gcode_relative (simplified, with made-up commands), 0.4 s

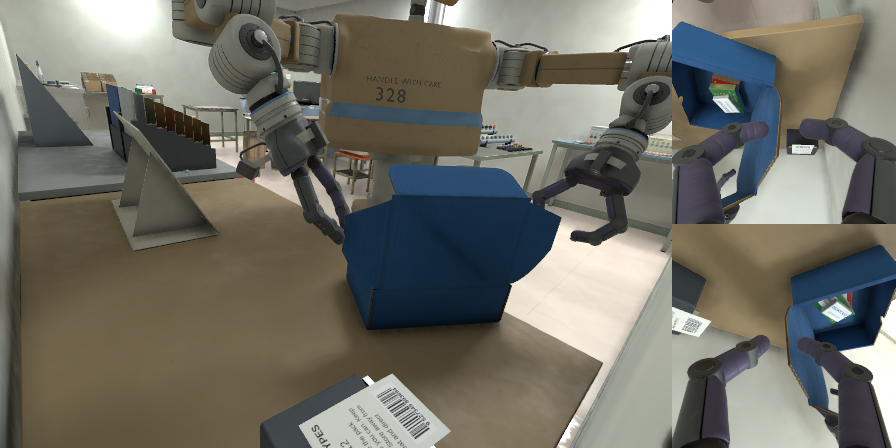R 518 -238 180, 15 53 -84, -93 36 6, 25, tips 0 -22 146, 0 20 146. L 506 114 166, 19 -51 -84, 90 44 -6, 26, tips 0 22 130, 0 -21 131. Base. Camera 928 -317 352, -91 16 -38, 14 99 8

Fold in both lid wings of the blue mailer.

T1 G91 G1 X-1.3 Y10.6 Z-4.8
T2 G91 G1 X0.8 Y-9.9 Z-5.0 A-0.2 B0.3 C0.1 S26.2
